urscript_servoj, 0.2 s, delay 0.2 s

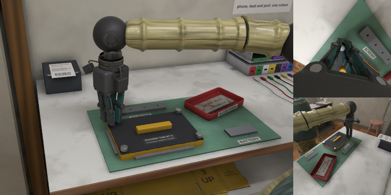R joints 106 18 86 96 -75 -89 51, 701 111 50, 0 1 -100, 43 -90 0, 13. Torso joints 393. Camera -31 285 513, 82 -31 -47, -33 -94 5
servoj([1.8515, 0.3177, 1.4943, 1.6701, -1.3048, -1.5528, 0.8911])
rq_move(226)
set_torso([0.393])

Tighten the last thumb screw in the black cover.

servoj([1.9061, 0.3107, 1.4240, 1.6690, -1.2578, -1.5011, 1.7240])
rq_move(239)
